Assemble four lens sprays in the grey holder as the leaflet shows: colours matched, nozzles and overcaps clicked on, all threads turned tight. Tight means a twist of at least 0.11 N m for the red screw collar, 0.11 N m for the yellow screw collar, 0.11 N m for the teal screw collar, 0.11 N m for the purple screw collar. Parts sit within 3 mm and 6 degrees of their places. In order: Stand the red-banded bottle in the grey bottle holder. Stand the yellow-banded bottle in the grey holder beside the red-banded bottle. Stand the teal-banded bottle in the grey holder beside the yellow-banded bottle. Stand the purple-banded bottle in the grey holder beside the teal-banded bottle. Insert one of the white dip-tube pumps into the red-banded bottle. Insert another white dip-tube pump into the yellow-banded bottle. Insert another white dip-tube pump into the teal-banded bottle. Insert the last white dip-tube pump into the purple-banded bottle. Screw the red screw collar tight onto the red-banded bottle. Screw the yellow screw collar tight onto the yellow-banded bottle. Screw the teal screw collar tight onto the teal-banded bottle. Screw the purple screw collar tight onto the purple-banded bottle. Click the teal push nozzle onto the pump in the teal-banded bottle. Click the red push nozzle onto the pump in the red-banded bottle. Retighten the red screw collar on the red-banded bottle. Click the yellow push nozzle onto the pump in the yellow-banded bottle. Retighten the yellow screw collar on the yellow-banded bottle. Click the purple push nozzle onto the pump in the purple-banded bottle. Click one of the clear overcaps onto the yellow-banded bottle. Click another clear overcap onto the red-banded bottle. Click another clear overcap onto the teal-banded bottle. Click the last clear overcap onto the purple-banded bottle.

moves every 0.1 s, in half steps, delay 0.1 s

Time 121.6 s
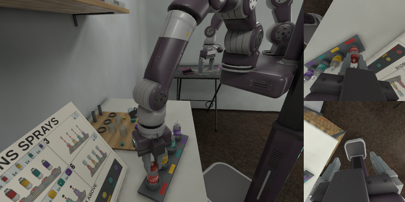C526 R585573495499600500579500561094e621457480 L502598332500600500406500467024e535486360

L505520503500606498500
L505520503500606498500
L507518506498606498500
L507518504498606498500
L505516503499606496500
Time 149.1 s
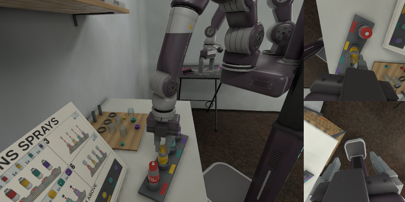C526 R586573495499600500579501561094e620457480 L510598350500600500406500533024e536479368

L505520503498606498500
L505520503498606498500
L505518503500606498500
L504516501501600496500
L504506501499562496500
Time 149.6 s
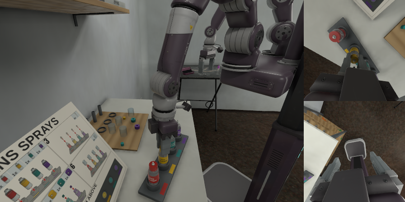C526 R585573495499600500579501561094e621457480 L511598350499600500475500597024e536479368

L506496501498522498500
L506494501500506500500
hold
hold
L504496501
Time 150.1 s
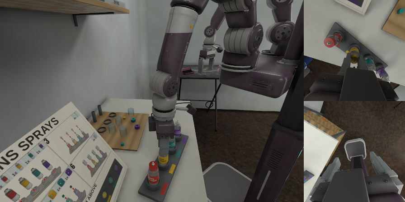C526 R585573495499600500579500561094e621457480 L511598350500600500494500600024e536478368

hold
hold
L502498500500500498510
L502498500500500498508
hold
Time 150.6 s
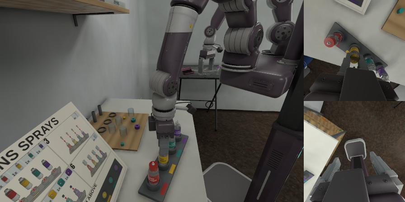C526 R585573495499600500579500561094e621457480 L511598350500600500494500600034e536478369

hold
L502494500
L502470502
L498448510500502500500
L483450541500510500500
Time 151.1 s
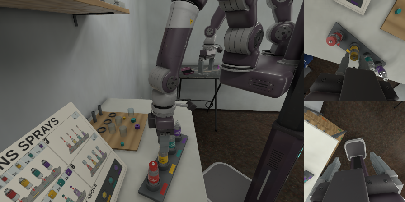C526 R585573495499600500579500561094e621457480 L511594350500600500494500600032e537476369

L468466573500516500500
L458490589500506500500
L454508592500492500500
L456518591502478500500
L459518587502468502505
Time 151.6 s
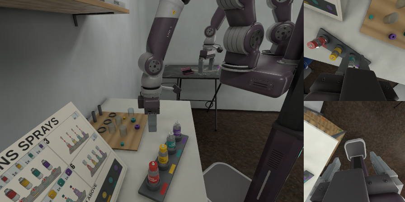C526 R585573495499600500579500561094e621457480 L501589371501600499496501600032e534471383

L459516587502464502500
L458516589502466500500
L457518593502480500500
L455520595
L455520597503506503500
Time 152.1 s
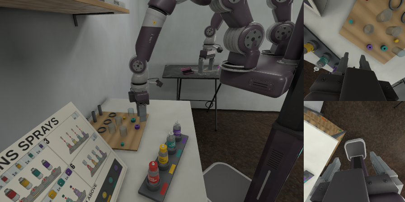C526 R585573495499600500579500561094e621457480 L489594395501600499471502596037e525477398

L457518597504512501500
L457520593502514500500
L463524584502514502500
L472526562502510502500
L483526539502506502500
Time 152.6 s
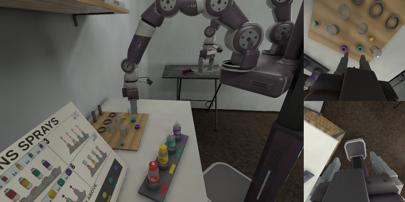C526 R585573495499600500579500561094e621457480 L478601419501600499481501598037e519486414

L494518519
hold
hold
hold
L500512498
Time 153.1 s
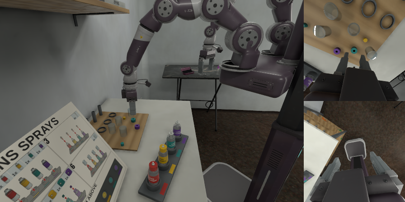C526 R585573495499600500579500561094e621457480 L476604423500600499483501599037e517491417

L500530498
L500538498
L500538498502498500500
L502536498
L502530498
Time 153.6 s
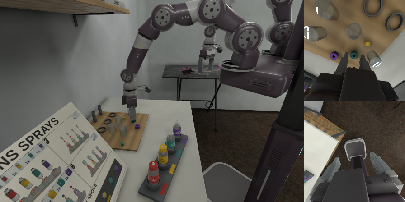C526 R585573495499600500579500561094e621457480 L476613423501600500482500598037e515497417

L502518498
L502506500
hold
hold
L502498498500500500481
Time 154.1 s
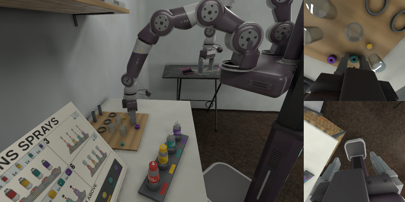C526 R585573495499600500579500561094e621457480 L475617423500600500482500598037e514502417

hold
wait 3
L504496501500500500493
L504496501500500500504
hold
hold
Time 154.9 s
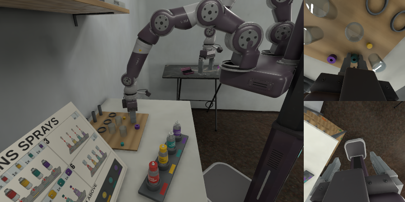C526 R585573495499600500579500561094e621457480 L476617423501600500482500598024e514502417

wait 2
L510476490
L522454476500498502500
L538448455500494500500
L553450436498492500500
L561454427498492500500
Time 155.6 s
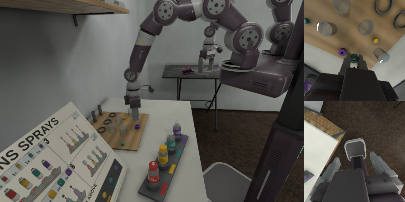C526 R585573495499600500579500561094e621457480 L481608416500600501479499598024e517493413

L564460424498494498500
L566462422498492498500
L566464422498492498500
L566464422498490498500
L568462421498488498500
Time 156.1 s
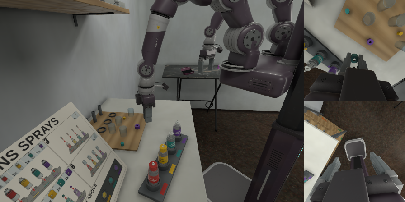C526 R585573495499600500579500561094e621457480 L498598395500600500472500596024e526478400

L566462420498486500500
L566466422498484500500
L563470428498482498500
L557478435498480498500
L542492450498484500500
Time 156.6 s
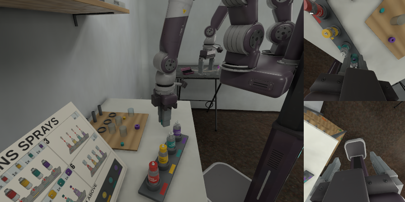C526 R585573495499600500579500561094e621457480 L515589374500600500458500591024e538468386

L528504467500488500500
L516508483
L505510495
L502508500
hold
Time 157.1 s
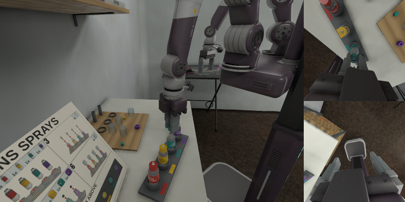C526 R585573495499600500579500561094e621457480 L519591368500600501452500588024e541468380

hold
hold
L502508500
L502518502
L502518502
L502514500
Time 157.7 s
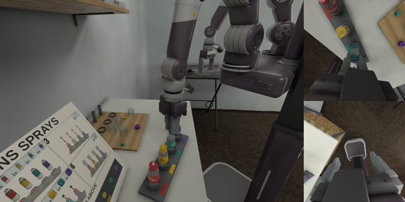C526 R585573495499600500579500561094e621457480 L519593368500600501452500588024e539470379

L502514500
L502512500
L502506500
L504504501
hold
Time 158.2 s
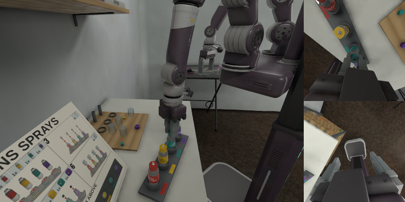C526 R585573495499600500579500561094e621457480 L519596368500600500452500588024e538472378

hold
L502504500498532500500
L504506501498568500500
L504506501498592500500
L504506501498606498500
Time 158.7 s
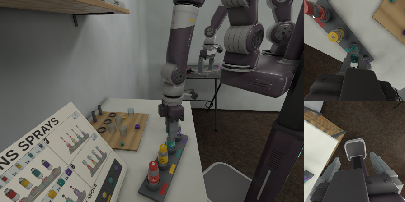C526 R585573495499600500579500561094e621457480 L519596368500600500484500599024e538472378

L504506501498612498500
L504506501500612500500
L504506501500614500500
L504506501498614500500
L504506501498614500500
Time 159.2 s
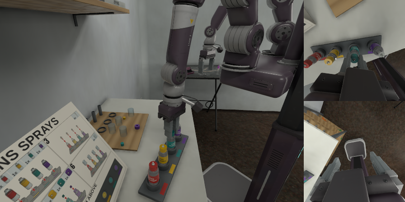C526 R585573495499600500579500561094e621457480 L519596368500600500578500562024e537472378

L502506500498614500500
L502506500498614500500
L504506501498614500500
L504506501498614500500
L504504501500606500500
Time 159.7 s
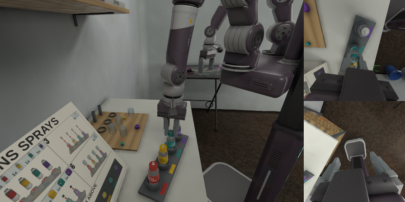C526 R585573495499600500579500561094e621457480 L519597368500600500592500461024e537473378

L504500501500566500500
L504496501500524500500
Re502500500 Le495496497
hold
hold
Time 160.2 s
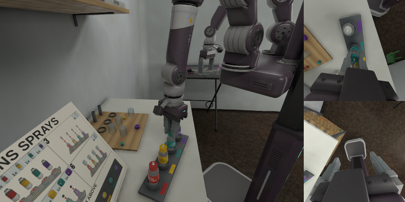C526 R585573495499600500579500561094e621457480 L519596368500600500569500428024e537472378

hold
L504496501500454498510
L504496501500406498509
L502498502502390500500
L500498500502390500500
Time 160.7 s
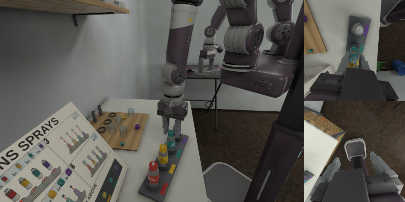C526 R585573495499600500579500561094e621457480 L520596368500600500594500465033e536472378

L502498500500390500500
L502498500500390500500
L502498500500390500500
L502498500500388500500
L502498500502388500500
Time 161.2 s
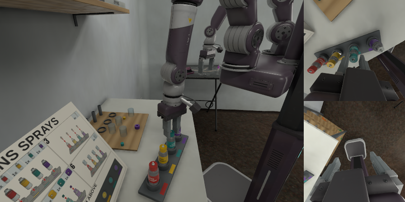C526 R585573495499600500579500561094e621457480 L519596368501600500576500565033e536472378

L502498500502390502500
L502498500500390500500
L502498500500390500500
L502498500500390500500
L502498500502390500500
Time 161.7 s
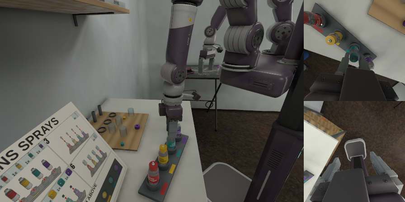C526 R585573495499600500579500561094e621457480 L519596368501600500481500598033e536472378

L502498500502390502500
L502498500500390502500
L502498500500388500500
L502498500502388500500
L502498500502390500500
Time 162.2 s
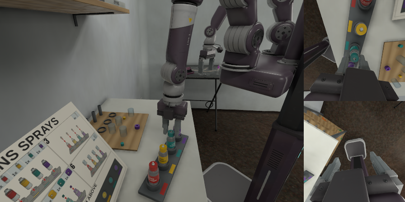C526 R585573495499600500579500561094e621457480 L519596368500600500405500531033e536471378

L502498500500390500500
L504500501500390500500
L502500502500390502500e505504503
Re498500500 L502498500500390502500
L504496501502390500500
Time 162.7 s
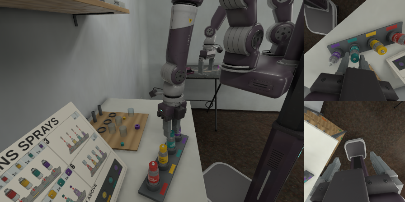C526 R585573495499600500579500561094e621457480 L519596369500600500426500432033e537472378

L502498500502390500500e502502500
L502500500500392500500
L500496500500408500500
L500496500500430500485
L502500500500462500500
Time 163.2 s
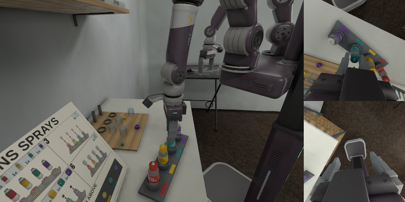C526 R585573495499600500579500561094e621457480 L519596368501600500513500401033e537472378

hold
hold
L502500500500506500493
L502506500500532500504
L502510500498562500500
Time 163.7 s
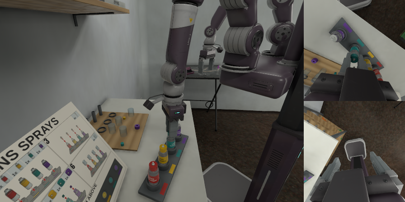C526 R585573495499600500579500561094e621457480 L519596368501600500519500402024e537472378

L502510500498586500500
L502510502500604500500
L502510502500612500500
L503510503500612500500
L503510503500612498500
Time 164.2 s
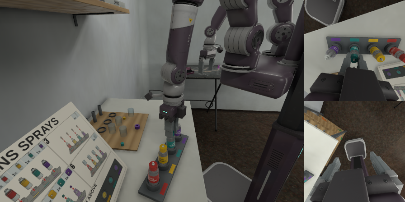C526 R585573495499600500579500561094e621457480 L519596368500600499435500424024e537472378

L503510503500612498500
L503510503500612498500
L503510503500612498500
L503510503500612498500
L505510503500612498500
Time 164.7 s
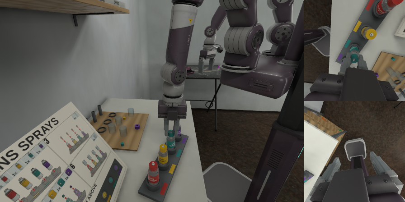C526 R585573495499600500579500561094e621457480 L519596368500600500402500518024e536472378

L505510503500612500500
L505510503500612500500
L505510503498612498500
L505510503498612498500
L505510503500612498500
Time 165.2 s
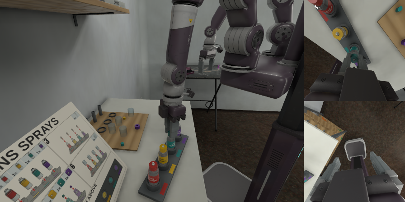C526 R585573495499600500579500561094e621457480 L519596368500600500467500594024e536472378

L506510501500612498500
L506510501498612498500
L506510501498612498500
L506510501500612498500
L506510501500612498500
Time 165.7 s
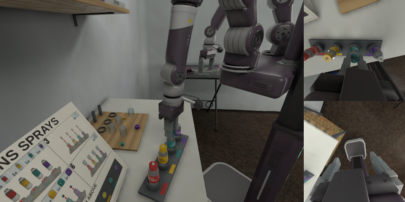C526 R585573495499600500579500561094e621457480 L519597368500600500566500575024e536472378

L506510501500612500500
L506510501498612500500
L506510501498612498500
L504510501500612498500
L504510501500612498500
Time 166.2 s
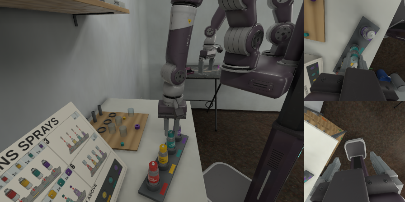C526 R585573495499600500579500561094e621457480 L519597368500600500598500480024e536472378

L504510501500604500500
L504504501500564500500
L504500501500524500500
hold
hold
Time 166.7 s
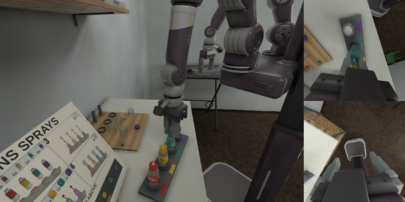C526 R585573495499600500579500561094e621457480 L519597368500600500569500428024e536472377

hold
L504500501500452500510
L504500501500404500508
L502500500500390500500
L502498500502388500500
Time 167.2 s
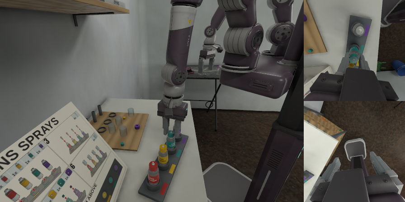C526 R585573495499600500579500561094e621457480 L520597368500600500594500466032e536472377

L502498500502388500500
L502498498500388500500
L502498500500388500500
L502498500500388500500
L502498500500388502500
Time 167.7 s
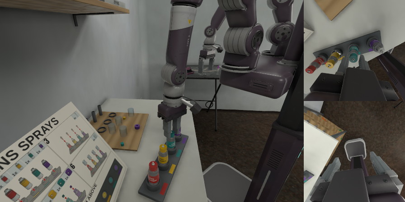C526 R585573495499600500579500561094e621457480 L520597368501600500575500566032e536472377

L502498500502386502500
L502498500502388500500
L502498500502388500500
L502500500500388500500
L502500500500388500500
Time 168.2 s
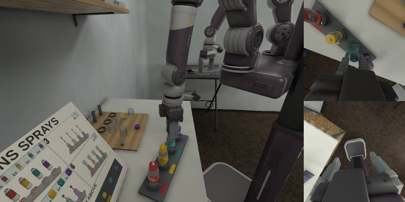C526 R585573495499600500579500561094e621457480 L520597368500600500476500597032e536472377

L502498500500388502500
L502498500502388502500
L502498500502388500500
L502498500502388500500
L502498500500388500500
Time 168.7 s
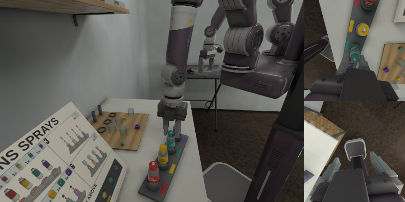C526 R585573495499600500579500561094e621457480 L520597368500600500403500526032e536472377

L502498500500390500500
L502498502500408502500
L502498502500430502486
L502498500500460500500
hold
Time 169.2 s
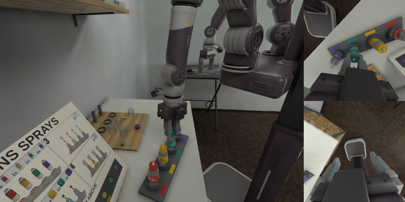C526 R585573495499600500579500561094e621457480 L520597369500600500417500445024e536472378

hold
L502500500500504500493
L504504501500528500504
L504508501500556500500
L502510500500580500500
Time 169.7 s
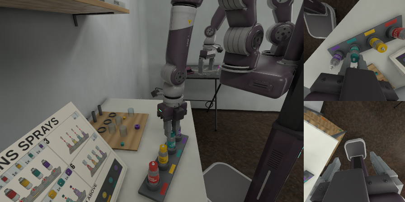C526 R585573495499600500579500561094e621457480 L520597368500600500410500456024e536472378

L502510500500594500500
L504510501500600500500
L503510503500604500500
L503510503498604498500
L503508503498604498500
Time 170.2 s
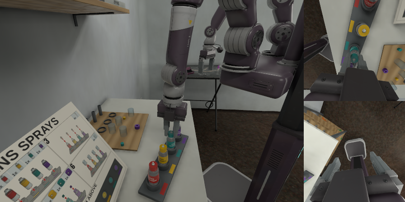C526 R585573495499600500579500561094e621457480 L519597368500600500410500543024e536473377

L506508501500602498500
L506508501500602498500
Re498500500 L506508501500602498500e500510500
L506508501500604498500
L505508503500604498500
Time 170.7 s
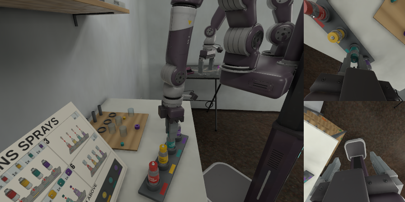C526 R585573495499600500579500561094e621457480 L519597368500600500484500599024e536473377

L505508503498604498500
L505508503498604498500
L506508501500602498500
L506510501500602498500
L506508501500596498500
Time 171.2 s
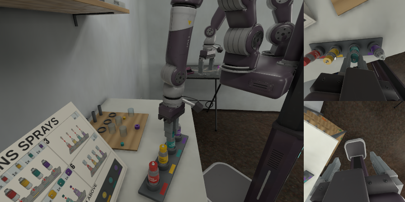C526 R585573495499600500579500561094e621457480 L519597368500600500573500569024e535473377

L506504501498560498500
L505500503500522500500
hold
hold
L504498501
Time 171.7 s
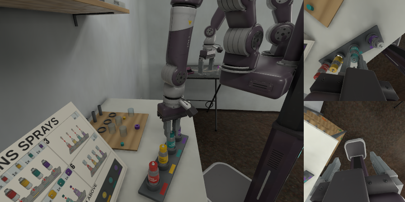C526 R585573495499600500579500561094e621457480 L519597368499600500592501538024e535472377

L504498501500500498500
hold
hold
L504498501500452500510
L503498503500404500509
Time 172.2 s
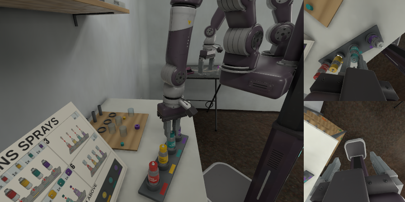C526 R585573495499600500579500561094e621457480 L519597368500600500590500543024e535472377

L503498503502390500500
L502498500502388500500
L502498498500388500500
L502500500500388500500
L502500500502388502500
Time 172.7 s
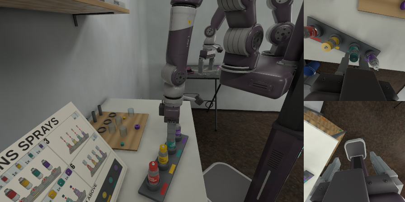C526 R585573495499600500579500561094e621457480 L520597368501600500507500600033e535472377

L502498500502388502500
L502496500500388500500
L502498500500388500500
L502500500502388500500
Re498500500 L502498500502388502500e507504504
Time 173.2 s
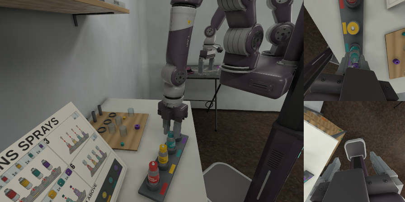C526 R585573495499600500579500561094e621457480 L520597368500600500416501554033e535472377

L502498500500388502500
L500498500500388500500
L502498500502388500500
L502498500502388502500
L502498500500388502500
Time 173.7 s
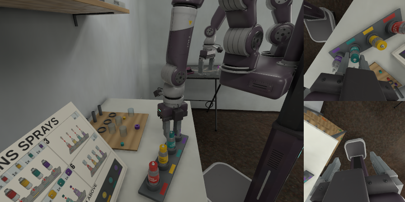C526 R585573495499600500579500561094e621457480 L520597368500600500413500451033e536473378

L502498500500388500500
L502498502502388500500
L502498500502390500500
L502498500500408500500
L502498500500430500483
